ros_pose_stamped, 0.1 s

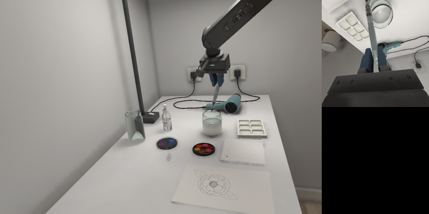R 446 -171 221, -7 -28 -96, 97 -24 0, 14. Camera 346 717 457, 34 -88 -34, -94 -32 -12
pose: {position: {x: 0.4462, y: -0.1712, z: 0.2207}, orientation: {x: 0.779, y: 0.610, z: -0.116, w: 0.092}}
gripper: {position: 0.0137}

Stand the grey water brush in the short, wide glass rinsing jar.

pose: {position: {x: 0.4588, y: -0.2149, z: 0.2206}, orientation: {x: 0.763, y: 0.593, z: -0.204, w: 0.156}}
gripper: {position: 0.0003}
